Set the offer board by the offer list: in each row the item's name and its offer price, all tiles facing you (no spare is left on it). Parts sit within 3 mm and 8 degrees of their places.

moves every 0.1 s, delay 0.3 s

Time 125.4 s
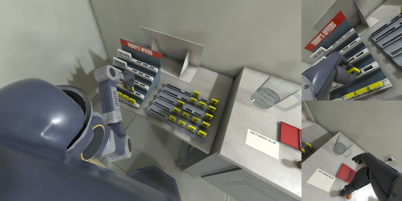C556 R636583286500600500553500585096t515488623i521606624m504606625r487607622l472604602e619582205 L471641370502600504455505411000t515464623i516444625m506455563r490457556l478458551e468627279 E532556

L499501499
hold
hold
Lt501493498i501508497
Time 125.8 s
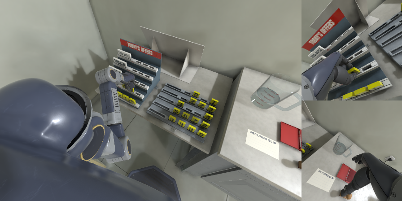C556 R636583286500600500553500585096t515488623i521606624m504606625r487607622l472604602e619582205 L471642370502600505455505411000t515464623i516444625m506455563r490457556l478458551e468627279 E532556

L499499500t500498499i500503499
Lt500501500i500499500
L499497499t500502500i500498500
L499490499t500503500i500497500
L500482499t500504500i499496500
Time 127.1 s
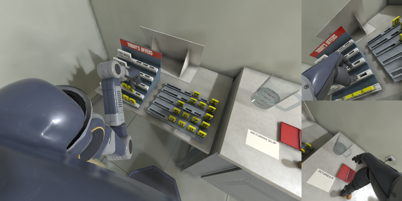C556 R636583286500600500553500585096t515488623i521606624m504606625r487607622l472604602e619582205 L484627360502600505455505411009t515470624i515435625m507457570r490459561l478460556e468627277 E532556

L540507467l500500501
L541507467r500499502
L541507468
L540507467
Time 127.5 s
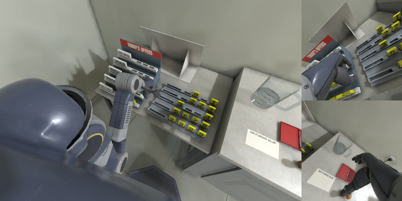C556 R636583286500600500553500585096t515488623i521606624m504606625r487607622l472604602e619582206 L502630346502600504454504411010t515471624i515435625m507457574r490461564l479461559e462628266 E532556

L539509468
L537513469499500500500
L529520476
L519526484
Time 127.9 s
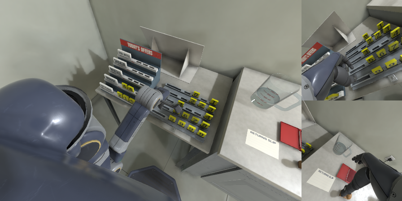C556 R636583286500600500553500585096t515488623i521606624m504606625r487607622l472604602e619582206 L520634332502600504454505411010t515471624i515435625m507457574r490460566l479461559e458628264 E532556

L509527492
L502523497
L500517499
L499511499
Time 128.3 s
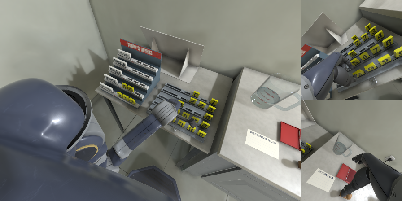C556 R636583286500600500553500585096t515488623i521606624m504606625r487607622l472604602e619582206 L529644324501600504454504411010t515471624i515435625m507457574r490460566l479461559e455627263 E532556

L499505500
hold
hold
hold
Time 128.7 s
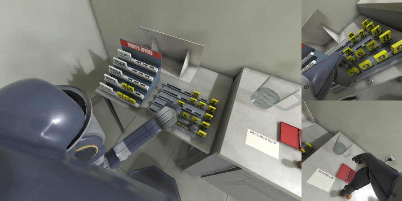C556 R636583286500600500553500585096t515488623i521606624m504606625r487607622l472604602e619582206 L530649324501600503454504411010t515471624i515435625m507457574r490460566l479461559e453627262 E532556

hold
Lt500496500i500504500
Lt500495500i500505500
Lt500495500i500505500
Lt500496500i500505500
Lt500496500i501505500
Lt500496500i501505500
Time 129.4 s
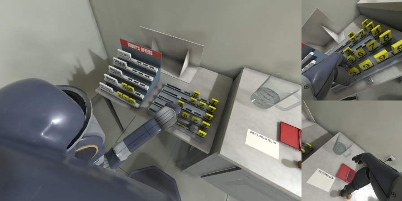C556 R636583286500600500553500585096t515488623i521606624m504606625r487607622l472604602e619582206 L530649324502600503454504411004t515467624i515439625m507457574r490460566l479461559e453627262 E532556

Lt500498499i500503499
Lt501494498i501507498m500500499r500500499l500500499
Lt501490496i502510496m500500497r500500497l501500497
Lt501489496i502511496
